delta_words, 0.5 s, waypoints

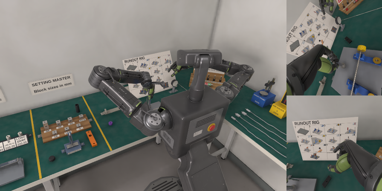R 215 680 1279, -63 76 -15, -24 0 97, 33, tips 15 14 124, 15 80 126, 6 43 74, -10 40 66, -21 39 59. L 64 760 1086, -1 100 1, -27 0 -96, 5, tips 15 -35 124, 24 -51 125, 6 -59 125, -10 -43 56, -22 -41 51. Base. Camera 882, 1 57 82, 100 -2 0

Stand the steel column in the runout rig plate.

R open 1t500500500i500500500m500500500r500500500l500500500 L right 1 down 3 tipaway 0 close 5t498486495i500501500m499514493r499500500l500500500 B500500500
